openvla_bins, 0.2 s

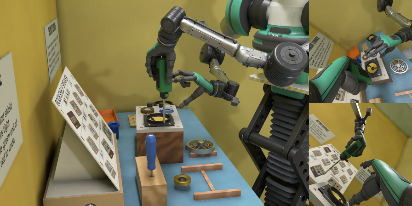R 80 -37 1338, -90 43 -5, -35 -78 -52, 96, tips 15 -12 123, 23 106 124, 7 106 126, -10 40 66, -22 39 59. L 35 -80 1208, 2 95 30, 33 28 -90, 36, tips 16 -21 124, 20 -72 126, 4 -72 126, -13 -70 122, -28 -66 109. Base. Camera 593, -2 -95 -30

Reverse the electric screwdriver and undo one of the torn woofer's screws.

128 128 128 128 128 128 255 128 128 128 128 128 128 128 128 128 128 128 128 128 128 128 133 120 136 129 156 137 56 128 128 128 128 128 128 128 128 128 128 128 128 128 128 128 128 128 128
